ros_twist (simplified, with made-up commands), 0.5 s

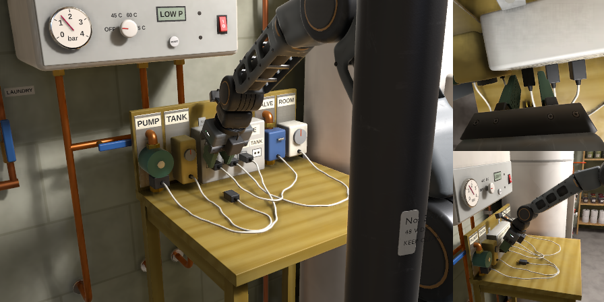R 626 159 73, 52 17 -84, 32 -95 0, 33. Camera -315 355 383, 93 -21 -30, -23 -97 -3

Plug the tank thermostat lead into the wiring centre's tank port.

twist: {linear: {x: -0.143, y: 0.010, z: 0.018}, angular: {x: 0.00, y: 0.00, z: -0.04}}
gripper: {position: 0.036}
